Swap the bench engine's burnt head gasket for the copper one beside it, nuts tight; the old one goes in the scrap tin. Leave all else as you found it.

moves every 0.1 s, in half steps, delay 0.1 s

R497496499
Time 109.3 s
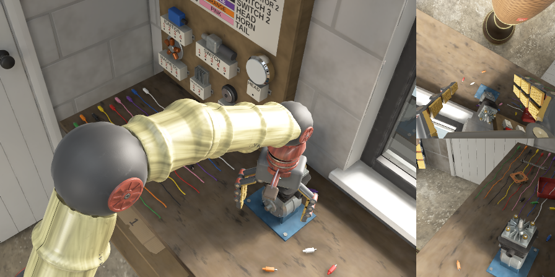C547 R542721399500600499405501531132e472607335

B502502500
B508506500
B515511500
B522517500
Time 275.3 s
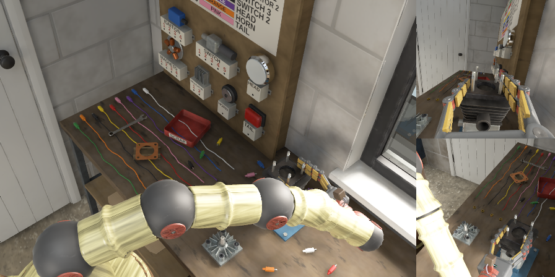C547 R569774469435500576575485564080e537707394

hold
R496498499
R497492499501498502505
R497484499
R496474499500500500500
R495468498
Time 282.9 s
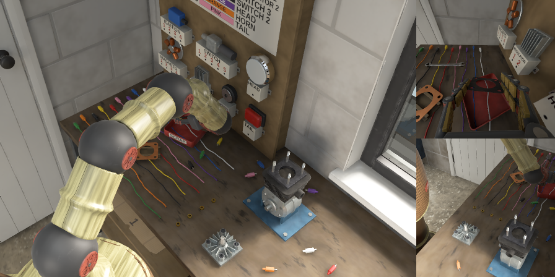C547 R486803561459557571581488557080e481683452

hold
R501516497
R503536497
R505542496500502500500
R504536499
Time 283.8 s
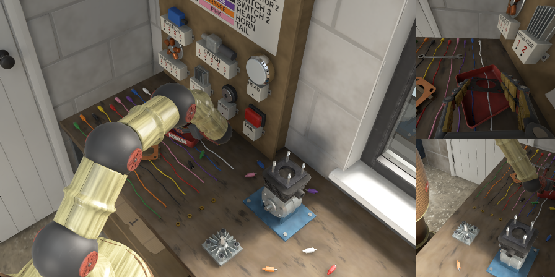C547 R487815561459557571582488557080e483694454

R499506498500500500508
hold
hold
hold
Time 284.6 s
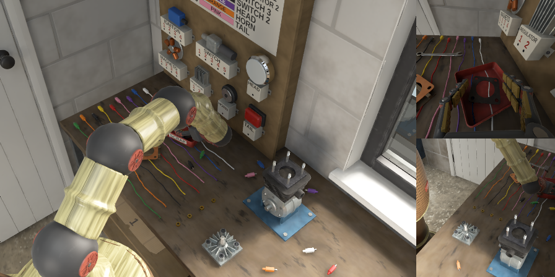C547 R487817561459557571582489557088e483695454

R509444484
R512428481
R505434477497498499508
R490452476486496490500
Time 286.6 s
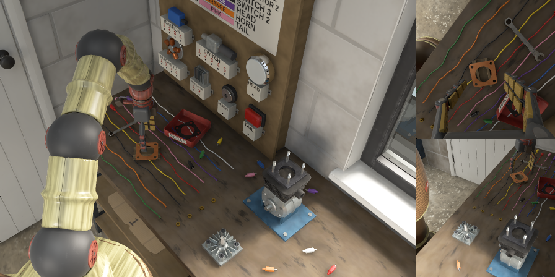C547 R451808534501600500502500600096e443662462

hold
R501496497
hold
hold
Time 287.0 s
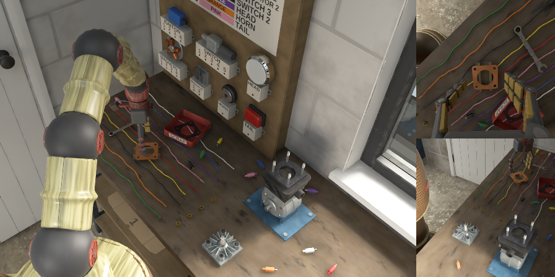C547 R449808533501600500493500600096e442661462

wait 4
R503496497
hold
hold
hold
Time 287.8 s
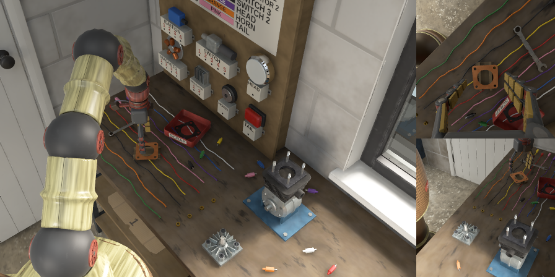C547 R449808533501600500494500600096e442661462

R508514497
R511534496501498502500
R511542496
R509534497
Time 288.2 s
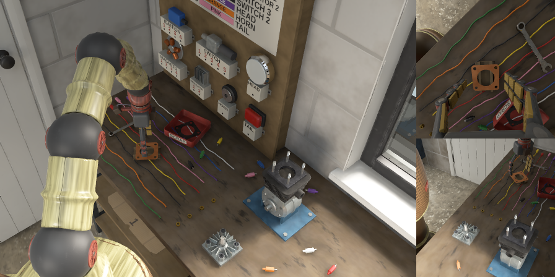C547 R451815533500600500493500600096e444666464

R505528496
R501524496
R499512498
hold
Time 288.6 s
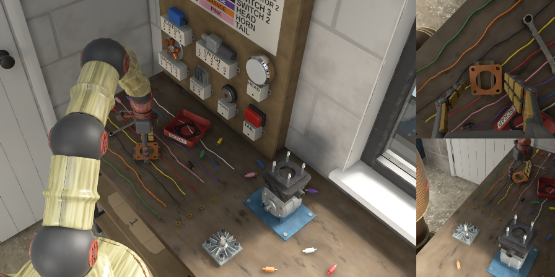C547 R451820533500600500493500600096e444670465

hold
R501496497500500500480
R501496497
hold
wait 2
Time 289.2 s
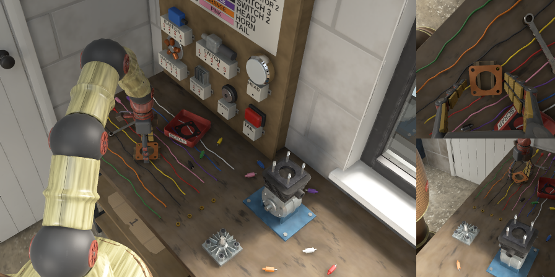C547 R451821533500600500493500600096e444670466

hold
hold
hold
hold
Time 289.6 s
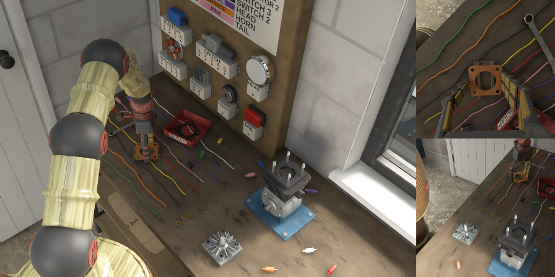C547 R451820533500600500493500600082e444670466

R501496497500500500493
R501496497500500500504
hold
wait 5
R503470497
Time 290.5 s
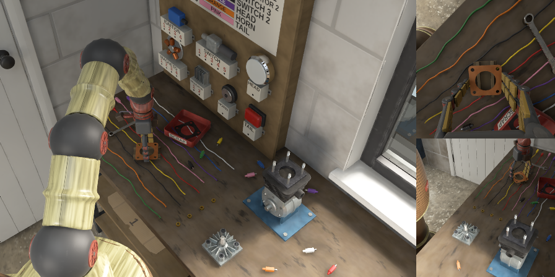C547 R451820533500600500493500600081e444670466

R513444494
R540428480500508500500
R567430462500516500500
R587430457501520502500
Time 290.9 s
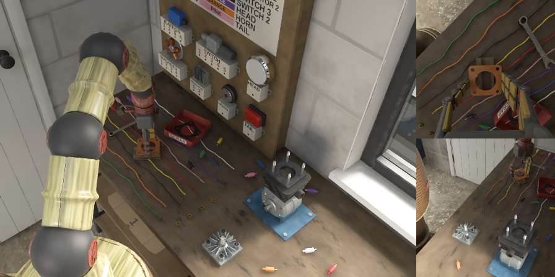C547 R454811531500600500495500600081e446662462

R593432455498522501500
R594434455498522501500
R593434455497524499500
R592432454497524499500
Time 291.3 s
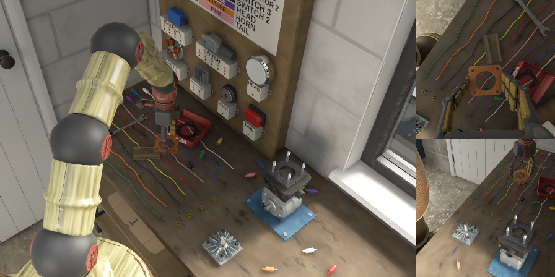C547 R474797521499600501511499599081e456650452

R594432453497522499500
R596432452500522500500
R595432450500522500500
R594432453497522499500
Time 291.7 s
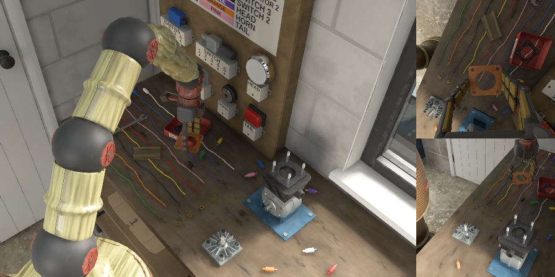C547 R493783511499600501528500596081e465640441

R592434454497522499500
R594434455499522498500
R596438452499522498500
R598444452498522501500
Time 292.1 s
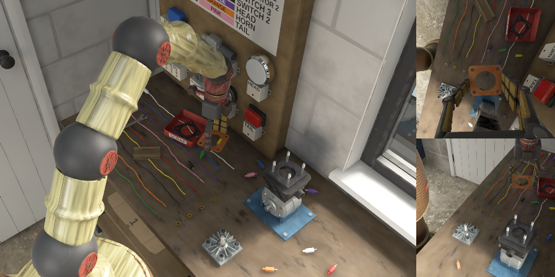C547 R513769500499600501544500590081e472632430

R601452448498522501500
R605458449499524498500
R604466447499524498500
R604476447499522498500
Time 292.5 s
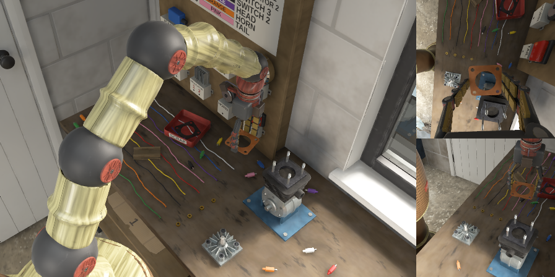C547 R535759489499600500559500581081e481630422

R604484447499522498500
R601492448499520498500
R592500454499518498500
R560516467499512498500
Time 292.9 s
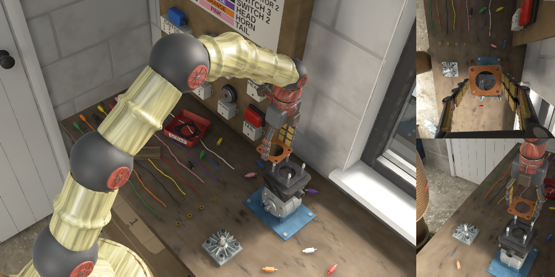C547 R558755477499600500571500570081e491633416

R528528484499506498500
R505520496
hold
hold
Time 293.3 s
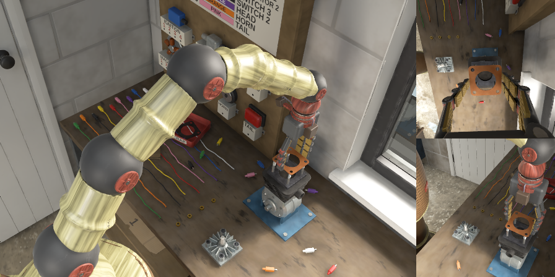C547 R568760472499600500576501566081e497637416

hold
hold
hold
hold
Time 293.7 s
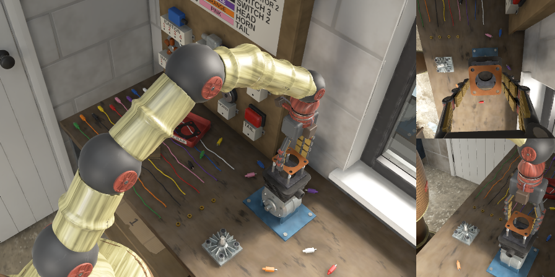C547 R567760472500600500575500566081e497637416

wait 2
R497496497
hold
R495496498
R493496498
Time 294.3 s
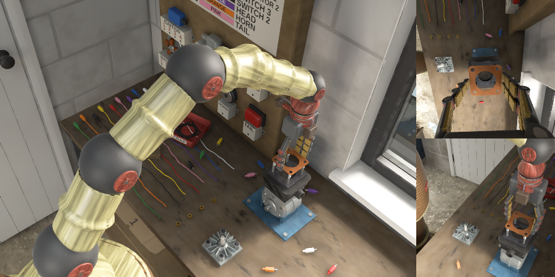C547 R567760472500600500575500566081e497637416

hold
hold
hold
R497498499
R497502499
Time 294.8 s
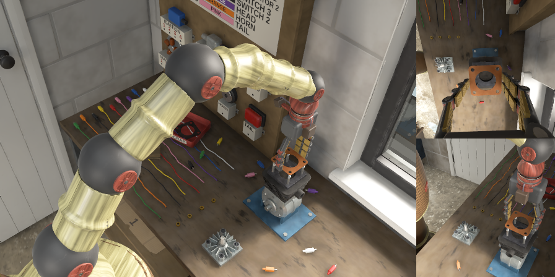C547 R567760472500600500575500566081e497636416

R497506499
R497506499
R497506499
R497506499
